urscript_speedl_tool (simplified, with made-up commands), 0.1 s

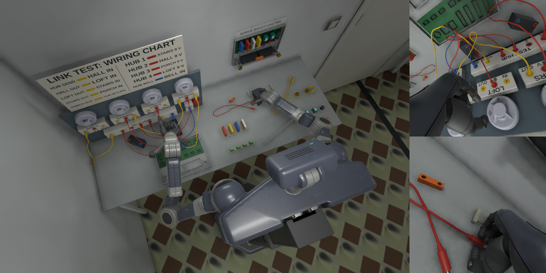R 288 1474 808, 0 100 0, -34 0 94, 10, tips 18 29 107, 18 65 108, 7 43 75, -10 40 66, -21 39 60. L -247 1148 527, -45 0 89, -23 -97 -11, 16, tips 15 -25 125, 15 -69 125, 6 -44 74, -10 -40 66, -22 -39 60. Base. Camera 1474, -3 93 36, 100 3 0

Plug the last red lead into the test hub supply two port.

right: speedl(in_tool([0.002, 0.001, 0.010, 0.00, 0.00, 0.00]), a=5)
right: rq_move(228)
right: set_thumb([0.000, 0.000, 0.000])
right: set_index([0.000, 0.000, 0.000])
right: set_middle([0.000, 0.000, 0.000])
right: set_ring([0.000, 0.000, 0.000])
right: set_little([0.000, 0.000, 0.000])
left: speedl(in_tool([0.000, 0.000, 0.000, 0.00, 0.00, 0.00]), a=5)
left: rq_move(212)
left: set_thumb([0.000, 0.000, 0.000])
left: set_index([0.000, 0.000, 0.000])
left: set_middle([0.000, 0.000, 0.000])
left: set_ring([0.000, 0.000, 0.000])
left: set_little([0.000, 0.000, 0.000])
set_base([0.000, 0.000, 0.00])
